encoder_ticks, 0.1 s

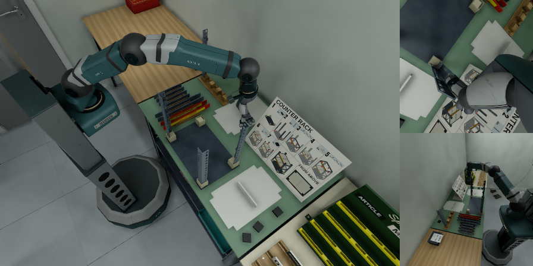R joints 56 50 51 67 -124, 416 -597 1187, -14 -69 -71, 38 63 -68, 0, tips 51 58 111, 20 39 115, 5 41 112. Torso joints 777. Base. Camera -93 -798 1908, 40 37 -84, 68 -73 0
2687,2619,2631,2808,638,0,51,58,111,20,39,115,5,41,112,777,0,0,2048

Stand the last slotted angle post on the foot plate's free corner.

2675,2594,2641,2823,628,0,51,58,110,21,40,116,5,41,112,777,0,0,2048
